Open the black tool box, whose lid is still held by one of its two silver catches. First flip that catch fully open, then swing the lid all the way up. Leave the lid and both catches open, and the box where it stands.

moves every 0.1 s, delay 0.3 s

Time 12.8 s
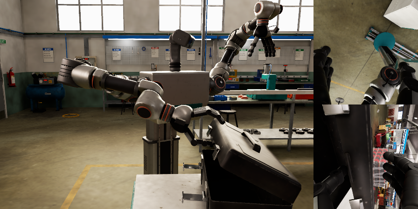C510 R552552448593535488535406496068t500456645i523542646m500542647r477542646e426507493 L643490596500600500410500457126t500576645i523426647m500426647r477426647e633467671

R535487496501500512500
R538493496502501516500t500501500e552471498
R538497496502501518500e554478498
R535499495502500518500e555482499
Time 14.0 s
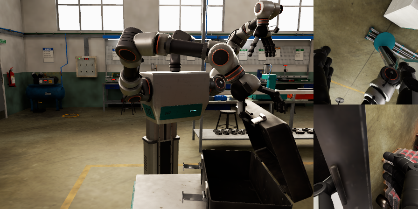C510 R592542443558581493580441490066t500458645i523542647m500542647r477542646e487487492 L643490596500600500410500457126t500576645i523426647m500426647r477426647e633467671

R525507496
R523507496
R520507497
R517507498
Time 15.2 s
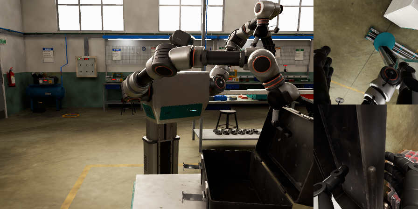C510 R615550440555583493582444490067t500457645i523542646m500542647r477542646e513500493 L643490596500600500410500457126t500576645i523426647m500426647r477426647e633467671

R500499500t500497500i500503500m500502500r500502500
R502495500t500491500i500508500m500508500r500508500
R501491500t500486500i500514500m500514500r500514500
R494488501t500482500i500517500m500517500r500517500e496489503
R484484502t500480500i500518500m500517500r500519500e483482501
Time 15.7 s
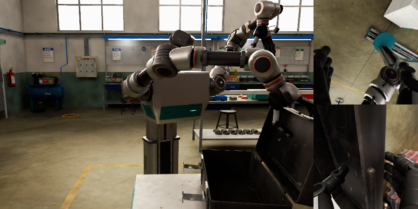C510 R616549440556583493582444490071t500455645i523544647m500543647r477544646e513500493 L643490595500600500410500457126t500576645i523426647m500426647r477426647e633467671

R473479504t500482501i500519500m500517500r500519500
R464475504t500486501i500511501m500515500r500511501
R461469504i500509500r500509500
R461465504501500501500t500494499e464476504
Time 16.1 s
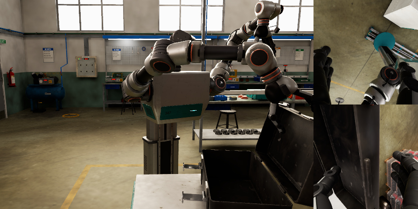C510 R610543441556583493582444490111t500435645i523565647m500564647r477565647e506493494 L644491596500600500410500457126t500576645i523426647m500426647r477426647e633467671

R467465504m500501500e470479507
R473468504e476484506
R481476503e484489505
R488484501
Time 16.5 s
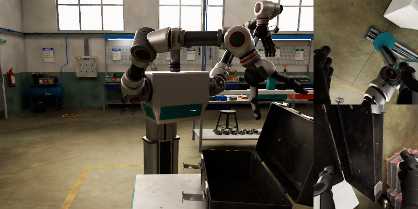C510 R593528443556583492582444490126t500426646i523574647m500574647r477574647e490483495 L643490595500600500410500457126t500576645i523426647m500426647r477426647e633467671

R494493500
hold
hold
hold
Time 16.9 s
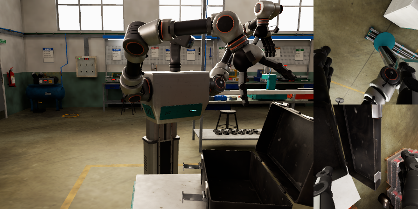C510 R587521444555583493582444490126t500425645i523574647m500574647r477575647e485480496 L643490596500600500410500457126t500576645i523426647m500426647r477426647e633467671

hold
hold
hold
R500500500
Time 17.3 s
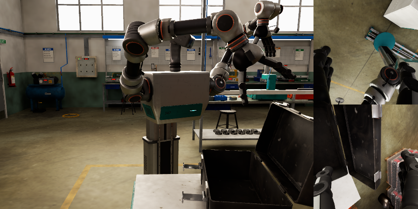C510 R587521444555583493582444490126t500424645i523574647m500574647r477575647e485480496 L643490596500600500410500457126t500576645i523426647m500426647r477426647e633467671

hold
hold
hold
hold
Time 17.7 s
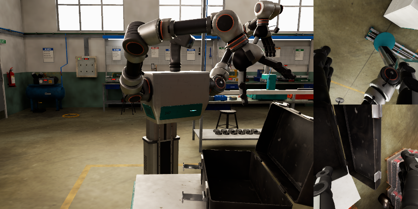C510 R587521444555583493583444489126t500424645i523574647m500574647r477575647e485480496 L643490595500600500410500457126t500576645i523426647m500426647r477426647e633467671

hold
hold
hold
hold
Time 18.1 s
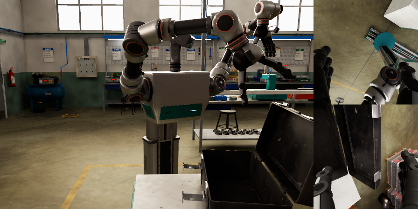C510 R587521444555583493583444490126t500424645i523574647m500574647r477575647e485480496 L643490595500600500410500457126t500576645i523426647m500426647r477426647e633467671

done
